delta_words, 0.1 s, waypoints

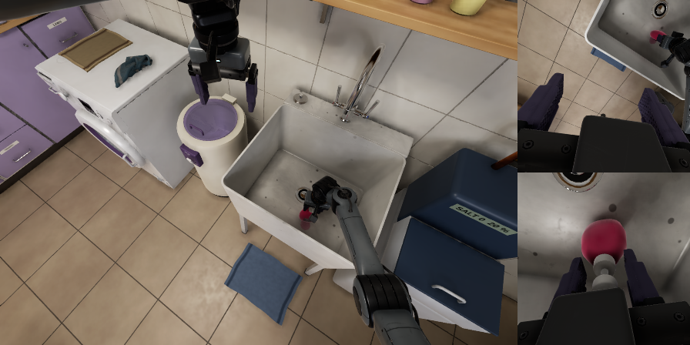R 227 882 302, 0 100 0, 98 0 -21, 48. L -66 332 356, 0 100 0, 98 0 -21, 94. Base. Camera 1571, 0 88 48, 100 0 0

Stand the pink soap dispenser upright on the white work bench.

R right 0 tipaway 0 close 30 L right 0 B500499500
